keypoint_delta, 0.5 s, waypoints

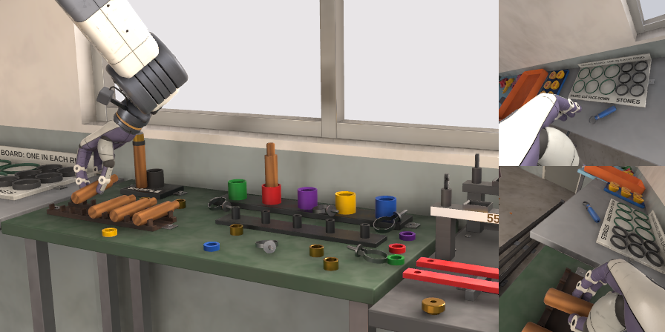R -320 363 1506, -14 96 -25, -84 2 54, 20, tips 15 29 124, 24 63 126, 6 64 125, -10 40 60, -21 40 54. L -619 73 1462, 0 100 0, 23 0 -97, 96, tips 15 12 123, 21 -106 124, 4 -106 125, -13 -107 122, -28 -104 102. Base. Camera 1220, -1 22 98, 100 3 0

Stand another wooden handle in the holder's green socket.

R533456473541508576568509562t501513497i499491497m500495498r499502497l500502496 L500500500 B500500500
